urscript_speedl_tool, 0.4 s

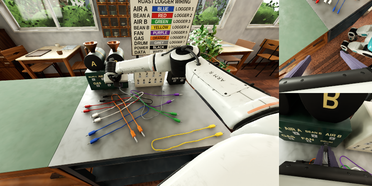R -142 411 572, -7 79 61, 99 0 11, 16. L -468 281 -50, 10 97 24, 93 0 -36, 128. Base. Head -29 40. Camera 1302, 0 64 77, 100 0 0

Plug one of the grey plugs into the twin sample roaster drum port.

speedl(in_tool([0.025, 0.000, 0.028, 0.01, 0.07, 0.00]), a=5) # right
rq_move(255) # right
speedl(in_tool([0.000, 0.000, 0.000, 0.00, 0.00, 0.00]), a=5) # left
rq_move(0) # left
set_base([0.000, 0.000, 0.000])
set_head([0.00, 0.00])
